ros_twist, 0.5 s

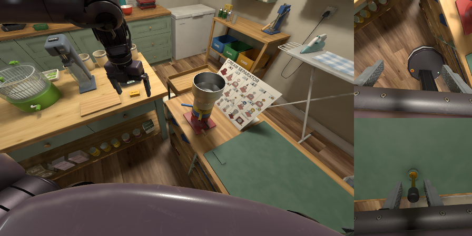R 107 -617 87, 0 0 -100, 57 -82 0, 40. L 462 220 374, 0 0 -100, 0 -100 0, 110. Base. Camera 126 6 693, 58 7 -81, 12 -99 0

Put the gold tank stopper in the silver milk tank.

right_twist: {linear: {x: 0.001, y: 0.000, z: -0.006}, angular: {x: 0.00, y: 0.00, z: 0.00}}
right_gripper: {position: 0.009}
left_twist: {linear: {x: 0.000, y: 0.000, z: 0.000}, angular: {x: 0.00, y: 0.00, z: 0.00}}
left_gripper: {position: 0.110}
cmd_vel: {linear: {x: 0.000, y: 0.000}, angular: {z: 0.000}}
